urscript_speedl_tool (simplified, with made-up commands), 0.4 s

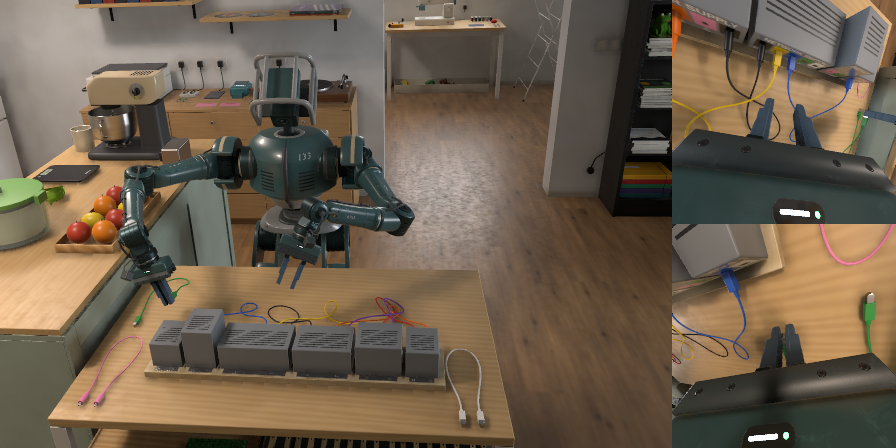R -503 929 1458, 30 95 -7, -94 31 14, 7. L -166 867 1432, -40 85 -34, -92 -38 14, 28. Base. Camera 1020, -2 44 90, 100 4 0

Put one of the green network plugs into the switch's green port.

right: speedl(in_tool([-0.043, -0.226, -0.003, 0.94, 0.06, 0.25]), a=5)
right: rq_move(255)
left: speedl(in_tool([-0.115, 0.265, 0.038, -0.63, 0.17, -0.14]), a=5)
left: rq_move(189)
set_base([0.000, 0.000, 0.000])
